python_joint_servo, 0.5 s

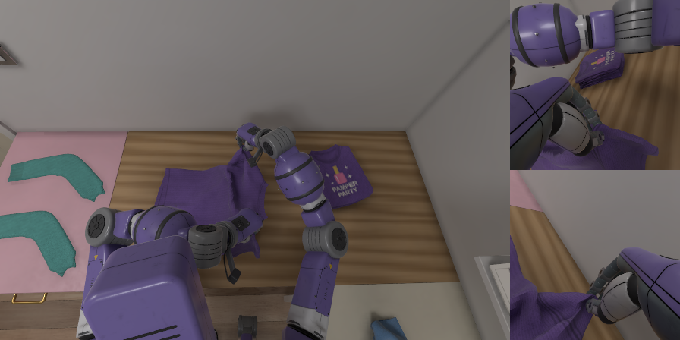R joints 117 27 -52 71 69 -74 0, 701 -94 173, 11 8 -99, 80 59 14, 0, tips 17 46 122, 22 60 126, 4 56 125, -13 52 122. L joints 125 13 -62 121 69 -93 56, 403 -110 192, 3 -3 -100, -70 72 -5, 0, tips 17 -44 122, 21 -58 125, 4 -57 124, -12 -54 122. Torso joints 281. Base. Camera 238 -102 903, 46 -3 -89, -1 -100 3
right.servo_j([2.034, 0.464, -0.901, 1.231, 1.210, -1.286, -0.008])
right.gripper.move(0.000)
right.move_thumb(0.017, 0.046, 0.122)
right.move_index(0.022, 0.060, 0.126)
right.move_middle(0.004, 0.056, 0.125)
right.move_ring(-0.013, 0.052, 0.122)
left.servo_j([2.184, 0.223, -1.090, 2.104, 1.205, -1.631, 0.982])
left.gripper.move(0.000)
left.move_thumb(0.017, -0.044, 0.122)
left.move_index(0.021, -0.058, 0.125)
left.move_middle(0.004, -0.057, 0.124)
left.move_ring(-0.012, -0.054, 0.122)
torso.move(0.281)
base.move(0.000, 0.000, 0.000)

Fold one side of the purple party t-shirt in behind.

right.servo_j([2.031, 0.460, -0.901, 1.213, 1.211, -1.278, -0.023])
right.move_thumb(0.018, 0.058, 0.117)
right.move_index(0.021, 0.046, 0.121)
right.move_middle(0.004, 0.051, 0.122)
left.servo_j([2.176, 0.213, -1.101, 2.110, 1.191, -1.629, 0.992])
left.move_thumb(0.017, -0.056, 0.117)
left.move_index(0.020, -0.048, 0.121)
left.move_middle(0.005, -0.054, 0.122)
left.move_ring(-0.012, -0.053, 0.122)
